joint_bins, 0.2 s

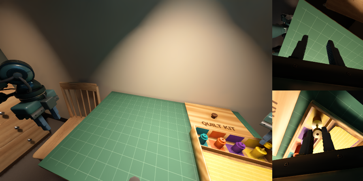R joints 91 101 -88 107 -90 94 69, 307 -529 896, -1 -1 -100, -89 -45 1, 20. L joints 121 74 -108 117 -77 97 133, 373 335 966, -1 0 -100, 100 1 -1, 44. Torso joints 312. Base. Head -1 31. Camera 119 -1 1263, 86 -1 -52, -2 -100 0

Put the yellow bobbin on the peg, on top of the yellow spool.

126 128 126 128 127 125 128 39 128 128 128 128 128 128 128 103 128 128 128 128 128 128
